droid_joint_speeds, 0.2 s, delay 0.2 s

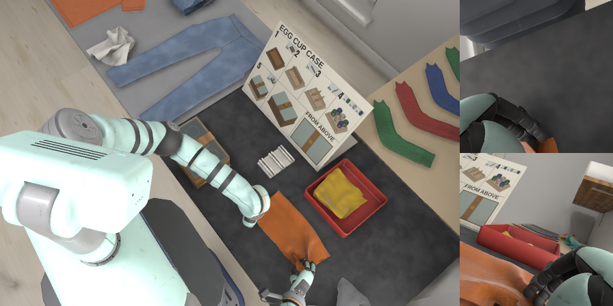R joints -5 30 -36 83 51 8 0, 369 -177 27, 36 50 -79, 91 -2 41, 16, tips 13 26 104, 18 54 106, 4 54 105. L joints 39 14 -73 75 62 -86 -51, 362 40 26, 56 32 -76, 62 45 65, 24, tips 12 -21 104, 18 -58 105, 3 -58 105. Torso joints 391. Base. Camera 87 -229 1228, 24 36 -90, 82 -57 0

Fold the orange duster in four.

[-0.22, 0.17, 0.07, 0.28, 0.01, 0.00, 0.01, 0.65, 0.001, -0.007, 0.000, 0.000, 0.018, 0.000, 0.000, 0.020, 0.000, -0.07, 0.12, -0.04, 0.39, 0.01, -0.24, 0.28, 0.61, 0.000, 0.007, 0.000, 0.000, -0.005, 0.000, 0.000, -0.005, 0.000, 0.000, 0.000, 0.000, 0.00]
